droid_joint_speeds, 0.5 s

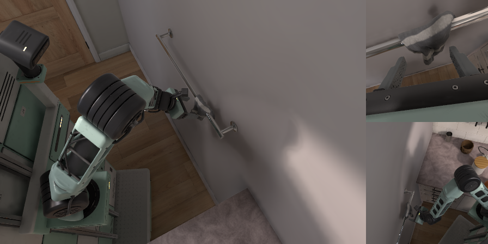R joints -17 33 38 128 65 -42 133, 618 214 1179, 65 20 -73, 30 -95 0, 80. Torso joints 892. Camera 562 -288 2031, 2 46 -89, 100 -7 -1

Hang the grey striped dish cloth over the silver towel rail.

[0.06, -0.47, 0.10, 0.13, 0.49, 0.22, -0.31, 0.00, 0.000]
